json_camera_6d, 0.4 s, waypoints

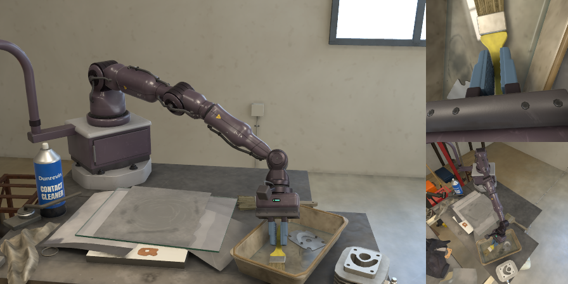R 148 221 1098, -2 97 -25, -97 4 24, 12. Camera 616, 0 -94 -34
{"arm": {"position": [0.148, 0.221, 1.098], "rotation": [-0.241, -0.250, -0.938, -0.970, 0.043, 0.239], "gripper": 0.012}}

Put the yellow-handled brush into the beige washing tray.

{"arm": {"position": [0.148, 0.220, 1.098], "rotation": [-0.242, -0.251, -0.937, -0.970, 0.043, 0.239], "gripper": 0.034}}
